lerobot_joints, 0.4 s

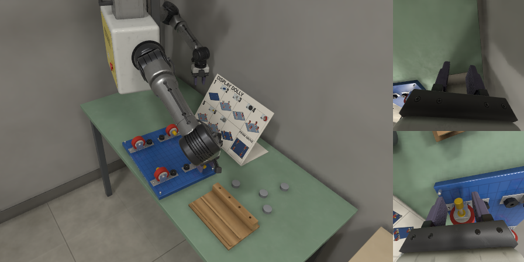R joints 22 81 -76 127 50 -52 134, 226 -364 71, -3 12 -99, -98 -20 0, 53. L joints 80 46 -113 115 70 -66 -26, 420 210 149, 0 0 -100, 98 -17 0, 36. Torso joints 484. Base. Camera -208 -1216 1052, 31 71 -63, 93 -36 6
{"right_j1.pos": 21.7, "right_j2.pos": 80.5, "right_j3.pos": -76.2, "right_j4.pos": 127.1, "right_j5.pos": 50.0, "right_j6.pos": -51.6, "right_j7.pos": 134.2, "right_grip.pos": 56, "left_j1.pos": 80.2, "left_j2.pos": 46.4, "left_j3.pos": -113.0, "left_j4.pos": 115.2, "left_j5.pos": 69.7, "left_j6.pos": -66.3, "left_j7.pos": -25.5, "left_grip.pos": 38, "t1.pos": 483.9, "forward.pos": 0.0, "left.pos": 0.0, "turn_left.pos": 0.0}

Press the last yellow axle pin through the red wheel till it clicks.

{"right_j1.pos": 24.4, "right_j2.pos": 83.5, "right_j3.pos": -74.4, "right_j4.pos": 133.7, "right_j5.pos": 52.9, "right_j6.pos": -57.9, "right_j7.pos": 120.7, "right_grip.pos": 100, "left_j1.pos": 80.2, "left_j2.pos": 46.5, "left_j3.pos": -113.0, "left_j4.pos": 115.2, "left_j5.pos": 69.7, "left_j6.pos": -66.4, "left_j7.pos": -25.6, "left_grip.pos": 38, "t1.pos": 483.8, "forward.pos": 0.0, "left.pos": 0.0, "turn_left.pos": 0.0}
